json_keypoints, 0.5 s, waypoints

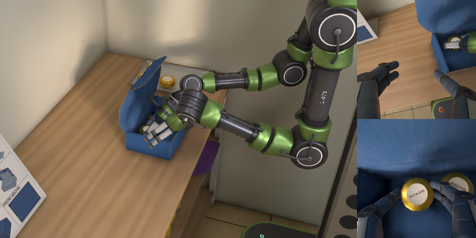R 615 38 36, 58 -2 -81, -4 -100 0, 58, tips 0 -38 145, 12 35 147, -12 39 147. L 510 215 162, 61 -2 -79, -29 -93 -21, 71, tips 0 45 145, 12 -44 147, -12 -44 146. Base. Camera 118 1341 1094, 23 -78 -59, -95 -31 4
{"right": {"points": [545.5, 40.7, 133.9, 616.6, 77.1, 36.3, 613.5, -0.9, 36.1], "thumb": [0.0, -37.9, 145.2], "index": [11.5, 35.3, 146.6], "middle": [-11.5, 39.3, 146.6]}, "left": {"points": [436.8, 217.2, 256.6, 496.7, 172.7, 152.2, 523.6, 257.7, 171.2], "thumb": [0.0, 44.6, 145.5], "index": [11.5, -43.8, 146.7], "middle": [-11.5, -43.8, 146.4]}, "base": [0.0, 0.0, 0.000]}

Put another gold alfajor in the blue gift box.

{"right": {"points": [486.4, 9.7, 204.4, 565.4, 56.2, 111.8, 559.7, -45.5, 111.9], "thumb": [0.0, -49.6, 145.1], "index": [11.5, 49.2, 146.5], "middle": [-11.5, 49.1, 146.5]}, "left": {"points": [436.3, 217.1, 257.0, 496.1, 172.5, 152.5, 523.1, 257.8, 171.6], "thumb": [0.0, 44.7, 145.2], "index": [11.5, -44.1, 146.7], "middle": [-11.5, -44.5, 146.3]}, "base": [0.2, -0.1, 0.000]}
